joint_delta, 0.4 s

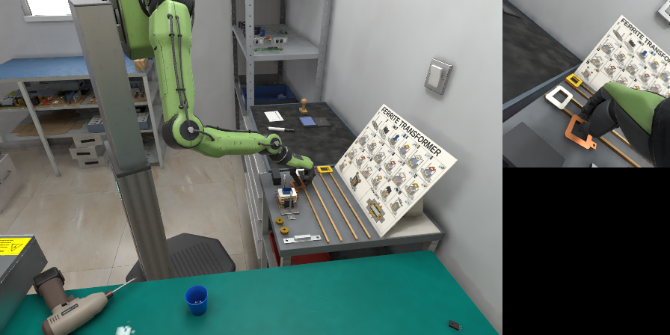R joints -17 27 91 -32 35, 405 -368 868, 15 -7 -99, 94 -30 16, 4, tips 15 37 125, 24 56 126, 6 56 125, -10 38 62. Torso joints 904. Base. Camera -209 -1067 1519, 42 73 -54, 86 -50 -1

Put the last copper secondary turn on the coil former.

R486518545463519496t502516494i498491497m500492496r500500500 B500500500
